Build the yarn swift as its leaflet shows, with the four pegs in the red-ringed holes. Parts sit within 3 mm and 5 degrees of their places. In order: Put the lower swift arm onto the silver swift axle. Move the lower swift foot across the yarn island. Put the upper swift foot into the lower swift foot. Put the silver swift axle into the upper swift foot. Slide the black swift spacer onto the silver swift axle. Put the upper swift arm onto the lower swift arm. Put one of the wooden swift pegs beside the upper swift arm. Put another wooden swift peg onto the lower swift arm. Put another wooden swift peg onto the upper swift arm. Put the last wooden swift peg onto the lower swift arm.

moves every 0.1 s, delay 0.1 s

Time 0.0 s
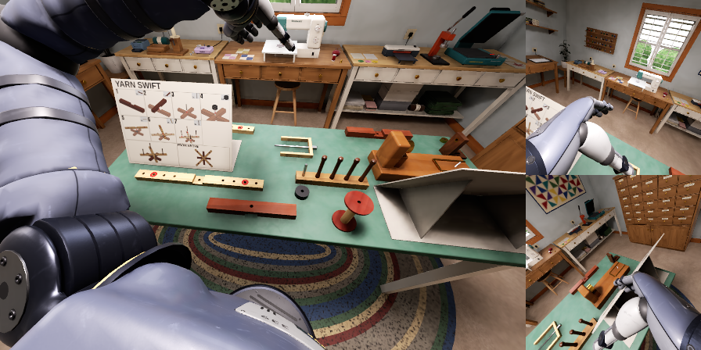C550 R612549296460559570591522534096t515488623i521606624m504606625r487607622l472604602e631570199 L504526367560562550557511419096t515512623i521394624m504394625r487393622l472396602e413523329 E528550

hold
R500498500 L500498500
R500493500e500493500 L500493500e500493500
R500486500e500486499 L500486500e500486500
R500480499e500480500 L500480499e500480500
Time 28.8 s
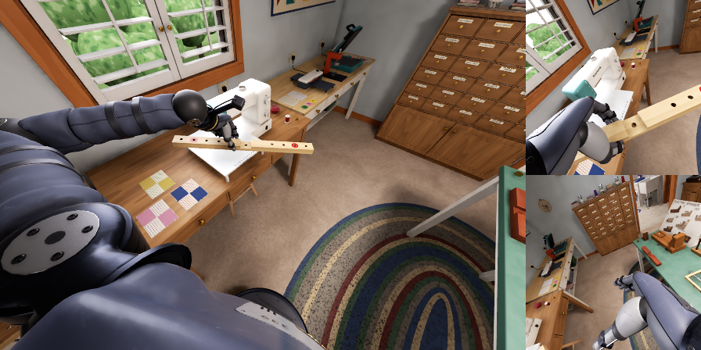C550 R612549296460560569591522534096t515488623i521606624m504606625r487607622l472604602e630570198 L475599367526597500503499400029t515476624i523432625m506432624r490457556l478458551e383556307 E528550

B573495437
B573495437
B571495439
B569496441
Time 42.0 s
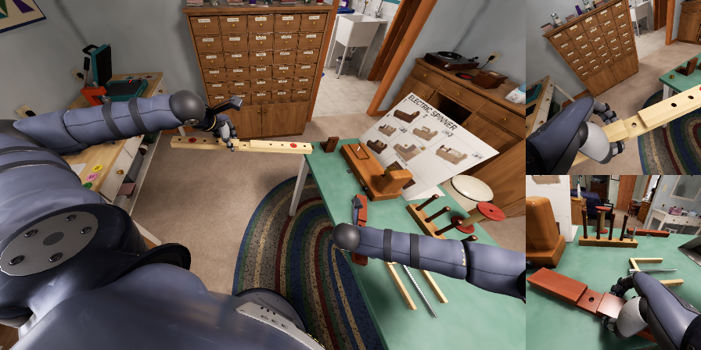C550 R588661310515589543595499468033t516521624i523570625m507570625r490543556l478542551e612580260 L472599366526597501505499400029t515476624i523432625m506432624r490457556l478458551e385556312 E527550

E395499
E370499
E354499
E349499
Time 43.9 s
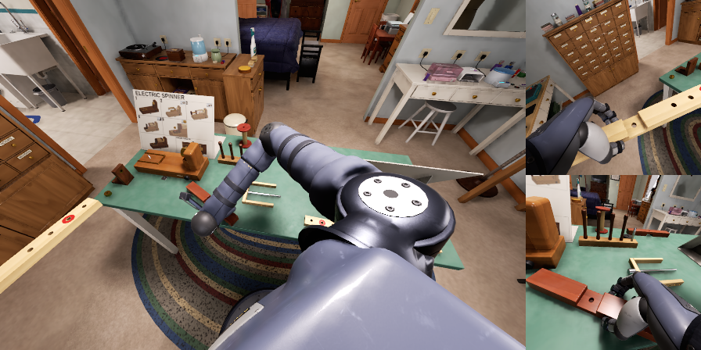C550 R454661342464589528561499579037t515519625i523571625m507571625r490543556l478542551e509580348 L363599251508597525596500472029t515476624i523432625m506432625r490457556l478458551e386556150 E456550

Rt500498500i500503500m500504500
Rt500492499i500508500m500508500r500498502l501499502
Ri501508500m499507500r500499505l500499503
Rt500496500i500504500r500499506l501498506
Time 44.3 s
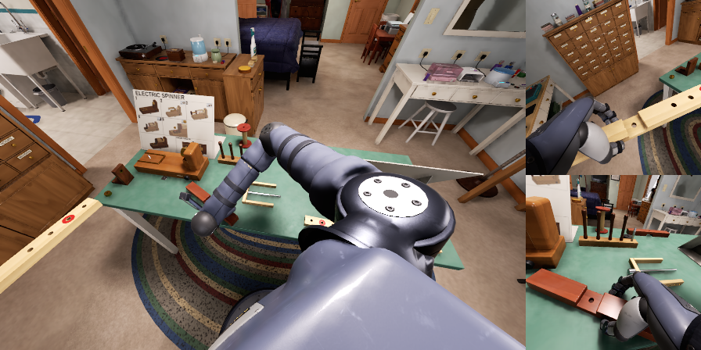C550 R453661342464589528561499580049t515514624i523578625m507577625r490541557l478541552e509580348 L363599251508597525596499472029t515476624i523432625m506432625r490457556l478458551e386556150 E456550

R501502500t500500501i500501500r500499510 Lt505457480m499520492
Rt500502501r500499509l500500503
R501495500r500500507l500500502
R501484500t500501500r500501506l500500502
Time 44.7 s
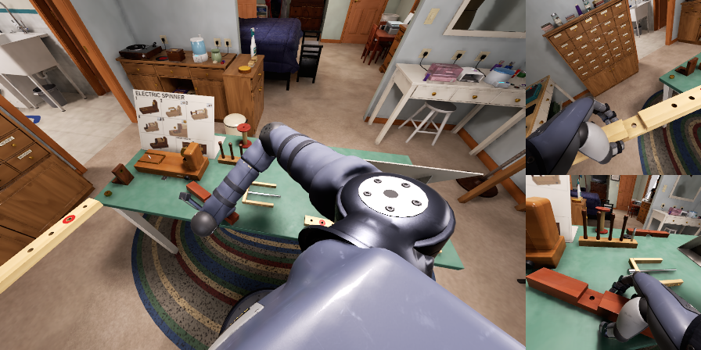C550 R454661341464589528561499579053t515512625i523580625m506580625r490539567l478540557e508580348 L363599251508597525596500472029t514476624i523432625m506432625r490457556l478458551e386556151 E456550

R504472504500499500500r500501501
R510467509500498499500r500500498l501500501
R520474518499497498500r500500498
R532489528498496497500r500500498
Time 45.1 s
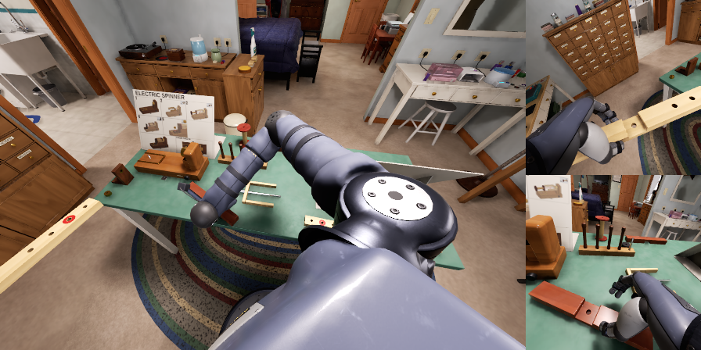C550 R457650344464589527559499581052t515513625i523580625m506580625r490540568l479540559e512573351 L363599251508597525596499472029t514476624i523432625m506432625r490457556l478458551e386556150 E456550

R539499534498495497500r500500498
R541502535498495496500
R540501535499495496500
R540501535499494496500
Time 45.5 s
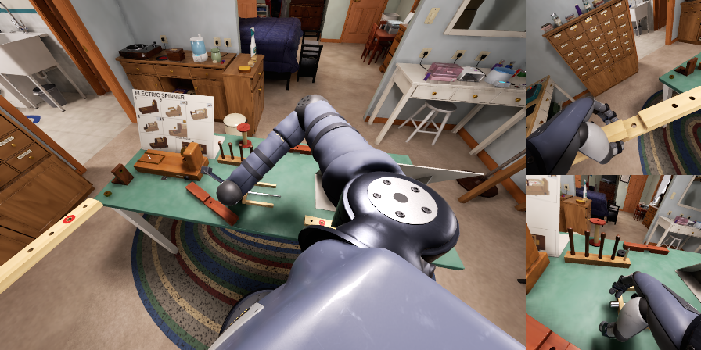C550 R473649358468592522553498585052t515513625i523580625m506580625r490540567l479540559e532565356 L363599251508597525596499472029t514476624i523432625m506432625r490457556l478458551e386556150 E456550

R540501535498494496500e548484497
R540501535498495496500e550489493
R540501535499495496500e550496489
R540502535499495496500e550501485
